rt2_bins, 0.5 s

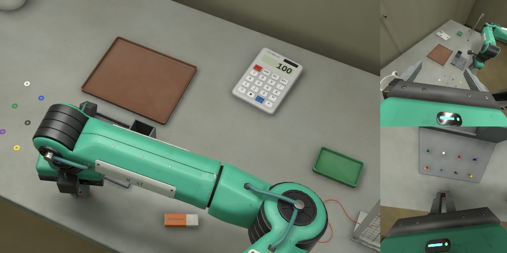R 440 57 15, 0 1 -100, 34 -94 -1, 11. L 599 371 304, 32 -79 -52, -92 -40 4, 110. Camera 113 -289 962, 49 20 -85, 42 -91 3

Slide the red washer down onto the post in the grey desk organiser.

0 178 118 164 128 128 118 236 128 128 128 128 128 128 0
